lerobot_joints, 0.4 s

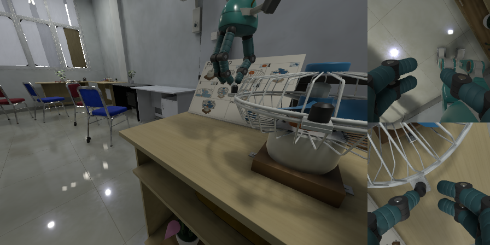R joints 137 67 -102 102 -67 79 130, 505 -168 191, 0 0 -100, -32 95 0, 20, tips 0 -19 145, 12 17 146, -12 18 147. L joints 121 94 -58 127 -57 104 -22, 351 254 294, 0 0 -100, 1 -100 0, 25, tips 0 22 145, 12 -21 146, -12 -21 146. Torso joints 388. Base. Camera 188 -11 197, 93 -11 -34, -12 -99 0
{"right_j1.pos": 136.6, "right_j2.pos": 67.2, "right_j3.pos": -101.6, "right_j4.pos": 102.4, "right_j5.pos": -67.2, "right_j6.pos": 79.2, "right_j7.pos": 129.6, "right_grip.pos": 15, "right_thumb_x.pos": 0.0, "right_thumb_y.pos": -19.0, "right_thumb_z.pos": 145.4, "right_index_x.pos": 11.5, "right_index_y.pos": 17.3, "right_index_z.pos": 146.1, "right_middle_x.pos": -11.5, "right_middle_y.pos": 17.9, "right_middle_z.pos": 146.6, "left_j1.pos": 121.4, "left_j2.pos": 93.7, "left_j3.pos": -58.2, "left_j4.pos": 127.4, "left_j5.pos": -56.6, "left_j6.pos": 104.1, "left_j7.pos": -21.6, "left_grip.pos": 20, "left_thumb_x.pos": 0.0, "left_thumb_y.pos": 21.8, "left_thumb_z.pos": 145.2, "left_index_x.pos": 11.5, "left_index_y.pos": -20.7, "left_index_z.pos": 146.1, "left_middle_x.pos": -11.5, "left_middle_y.pos": -20.7, "left_middle_z.pos": 146.1, "t1.pos": 387.9, "forward.pos": 0.0, "left.pos": 0.0, "turn_left.pos": 0.0}

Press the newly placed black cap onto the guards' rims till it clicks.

{"right_j1.pos": 136.8, "right_j2.pos": 66.2, "right_j3.pos": -101.3, "right_j4.pos": 102.7, "right_j5.pos": -67.0, "right_j6.pos": 79.1, "right_j7.pos": 130.9, "right_grip.pos": 15, "right_thumb_x.pos": 0.0, "right_thumb_y.pos": -18.9, "right_thumb_z.pos": 145.5, "right_index_x.pos": 11.5, "right_index_y.pos": 17.0, "right_index_z.pos": 145.9, "right_middle_x.pos": -11.5, "right_middle_y.pos": 18.4, "right_middle_z.pos": 146.7, "left_j1.pos": 121.4, "left_j2.pos": 93.7, "left_j3.pos": -58.2, "left_j4.pos": 127.4, "left_j5.pos": -56.6, "left_j6.pos": 104.1, "left_j7.pos": -21.6, "left_grip.pos": 20, "left_thumb_x.pos": 0.0, "left_thumb_y.pos": 21.1, "left_thumb_z.pos": 145.8, "left_index_x.pos": 11.5, "left_index_y.pos": -20.8, "left_index_z.pos": 146.0, "left_middle_x.pos": -11.5, "left_middle_y.pos": -20.8, "left_middle_z.pos": 146.1, "t1.pos": 387.8, "forward.pos": 0.0, "left.pos": 0.0, "turn_left.pos": 0.0}
